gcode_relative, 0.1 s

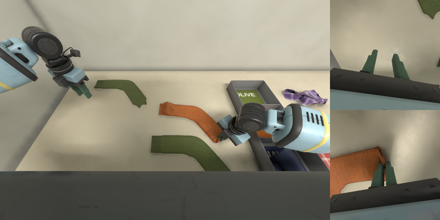R 395 -263 815, 10 6 -99, -86 -50 -12, 6. L 523 344 974, 1 -1 -100, -33 -94 1, 36. Base. Head 0 54. Camera 166 0 1346, 59 0 -81, 0 -100 0

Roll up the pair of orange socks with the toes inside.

T1 G91 G1 X0.0 Y0.0 Z0.0 A0.0 B0.0 C0.0 S6.5
